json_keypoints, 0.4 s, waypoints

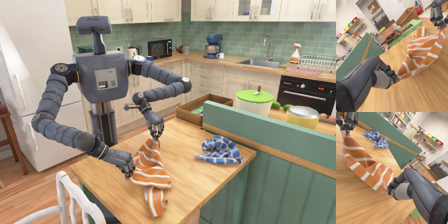R 664 -113 86, 6 20 -98, 45 87 20, 0, tips 14 40 125, 21 51 126, 5 50 125, -12 47 122, -28 49 109. L 491 109 103, 20 0 -98, -95 -26 -19, 0, tips 15 -38 125, 21 -51 126, 5 -50 126, -12 -47 121, -28 -49 109. Base. Camera 1397 -353 679, -79 47 -40, 52 85 -2
{"right": {"points": [657.3, -136.5, 203.0, 659.7, -121.2, 83.6, 668.7, -103.8, 87.7], "thumb": [14.2, 40.0, 124.9], "index": [21.0, 51.2, 125.9], "middle": [4.8, 50.5, 125.4], "ring": [-12.4, 47.2, 121.9], "little": [-27.8, 49.2, 109.2]}, "left": {"points": [467.1, 109.3, 221.0, 481.6, 106.5, 101.5, 500.5, 111.7, 105.3], "thumb": [14.6, -38.2, 125.2], "index": [21.2, -50.9, 125.8], "middle": [5.1, -50.0, 125.9], "ring": [-12.3, -47.3, 121.1], "little": [-27.7, -49.0, 108.7]}, "base": [0.0, 0.0, 0.000]}

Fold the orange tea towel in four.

{"right": {"points": [640.0, -153.0, 263.0, 653.6, -122.3, 147.4, 663.9, -106.7, 154.4], "thumb": [19.0, 71.2, 110.4], "index": [19.3, 33.2, 118.2], "middle": [5.0, 42.3, 121.5], "ring": [-12.4, 47.1, 121.9], "little": [-27.8, 49.5, 109.1]}, "left": {"points": [470.6, 123.7, 273.6, 498.9, 123.1, 156.5, 517.4, 127.1, 162.7], "thumb": [18.9, -70.0, 110.6], "index": [18.7, -33.2, 118.3], "middle": [5.0, -42.1, 121.5], "little": [-27.6, -48.9, 108.7]}, "base": [-0.1, 0.0, 0.000]}
